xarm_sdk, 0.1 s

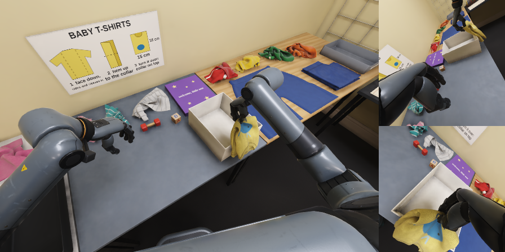R 513 -314 183, -32 -14 -94, 87 35 -34, 0, tips 16 43 121, 24 57 125, 6 56 124, -13 51 121. L 439 145 262, 0 -1 -100, -74 67 0, 36, tips 16 -20 124, 26 -72 125, 6 -73 125, -15 -73 121. Base. Head -11 53. Camera 123 -15 723, 60 -12 -79, -20 -98 0
right.set_servo_cartesian([512.5, -314.4, 183.4, -159.8, 0.4, 112.3])
right.set_gripper_position(0)
right.move_thumb(16.0, 43.4, 121.5)
right.move_index(24.4, 56.7, 124.6)
right.move_middle(5.6, 56.4, 124.4)
right.move_ring(-12.9, 50.9, 121.2)
left.set_servo_cartesian([438.6, 145.4, 261.6, -179.8, -0.6, -132.2])
left.set_gripper_position(315)
left.move_thumb(16.3, -20.4, 123.6)
left.move_index(25.8, -72.5, 125.1)
left.move_middle(5.6, -72.6, 124.6)
left.move_ring(-14.9, -72.9, 120.9)
base.move(0.0, 0.0, 0.0)
head.move(-11.5, 52.6)

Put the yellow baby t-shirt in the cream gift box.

right.set_servo_cartesian([522.0, -311.0, 178.4, -159.5, 0.4, 112.3])
right.move_thumb(21.2, 70.2, 107.6)
right.move_index(22.4, 38.1, 116.4)
right.move_middle(5.6, 46.5, 119.9)
right.move_ring(-13.0, 50.7, 121.2)
left.set_servo_cartesian([438.9, 145.6, 261.5, -179.8, -0.6, -132.2])
left.set_gripper_position(318)
left.move_thumb(16.4, -20.2, 123.7)
left.move_index(25.7, -71.9, 125.0)
left.move_middle(5.6, -72.1, 124.6)
left.move_ring(-14.8, -73.0, 120.9)
head.move(-11.6, 52.6)
